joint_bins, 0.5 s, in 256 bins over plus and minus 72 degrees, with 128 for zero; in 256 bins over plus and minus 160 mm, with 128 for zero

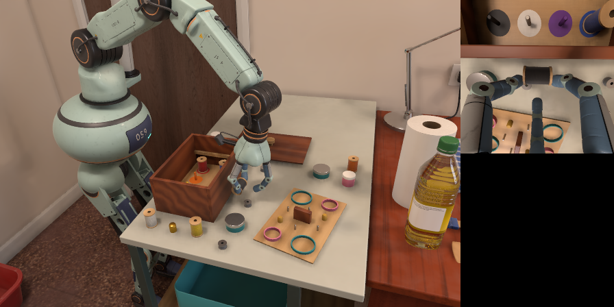R joints 18 54 73 -2 57 -77, 533 -195 853, -17 0 -98, 49 86 -9, 42, tips 0 -31 147, 27 16 147, -22 13 145. Torso joints 303. Base. Camera 794 -931 1426, -33 79 -52, 94 34 -7

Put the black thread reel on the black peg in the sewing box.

127 130 124 130 130 137 40 128 127 129 130 128 129 127 129 128 128 128 128 128
